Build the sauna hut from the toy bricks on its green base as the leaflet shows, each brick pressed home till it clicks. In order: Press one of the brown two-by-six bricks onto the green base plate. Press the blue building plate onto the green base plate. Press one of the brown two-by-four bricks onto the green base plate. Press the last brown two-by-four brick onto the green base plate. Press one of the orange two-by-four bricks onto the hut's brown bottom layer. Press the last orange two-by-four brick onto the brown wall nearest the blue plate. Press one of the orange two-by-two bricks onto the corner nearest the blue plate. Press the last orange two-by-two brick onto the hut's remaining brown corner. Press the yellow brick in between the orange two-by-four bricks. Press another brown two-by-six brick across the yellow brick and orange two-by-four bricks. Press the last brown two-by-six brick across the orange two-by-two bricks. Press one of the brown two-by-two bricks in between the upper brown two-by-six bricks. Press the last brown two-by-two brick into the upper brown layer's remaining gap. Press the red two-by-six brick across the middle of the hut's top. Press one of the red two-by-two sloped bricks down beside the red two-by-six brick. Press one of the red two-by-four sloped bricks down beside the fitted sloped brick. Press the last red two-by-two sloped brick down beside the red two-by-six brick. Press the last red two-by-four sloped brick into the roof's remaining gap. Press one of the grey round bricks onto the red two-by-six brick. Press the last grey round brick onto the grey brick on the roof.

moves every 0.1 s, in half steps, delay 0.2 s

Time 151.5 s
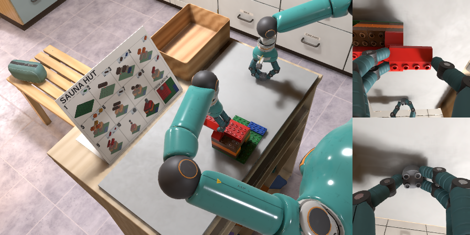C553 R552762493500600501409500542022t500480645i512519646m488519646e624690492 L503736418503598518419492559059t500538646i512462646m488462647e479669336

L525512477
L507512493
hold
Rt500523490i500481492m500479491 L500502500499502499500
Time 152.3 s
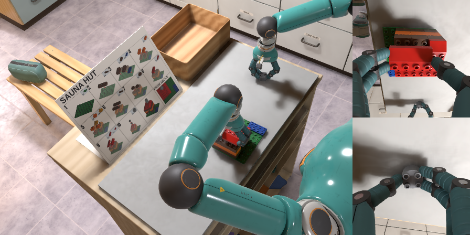C553 R552762493500600501409500542022t500480645i512519646m488519646e624690492 L512739410504599517419493559059t500538646i512462646m488462647e480668333

L504520496513498515500
L504516498510500512500
L503512503
L503510503
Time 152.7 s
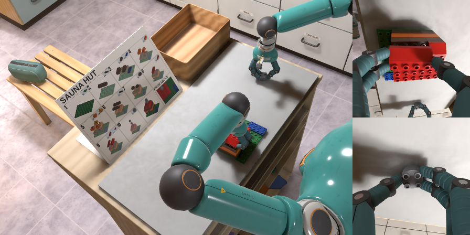C553 R552762493500600501409500542022t500480645i512519646m488519646e624690492 L513742409494597525420480557059t500538646i512462646m488462647e480667332

L501508501500500500500
L500506500
hold
hold
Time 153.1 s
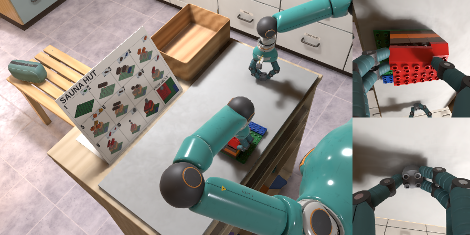C553 R552762493500600501409500542022t500480645i512519646m488519646e624690492 L513744410492596527421478557059t500538646i512462646m488462647e480667333

hold
L499498501
hold
L499498501
L499500501
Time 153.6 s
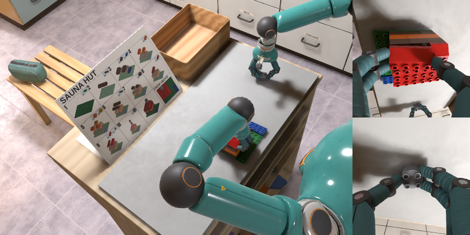C553 R552762493500600501409500542022t500480645i512519646m488519646e624690492 L513744410492596527421478557059t500538646i512462646m488462647e480667333

hold
L500502500
L500502500499502501500
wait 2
Lt500493499i500505500m500505500
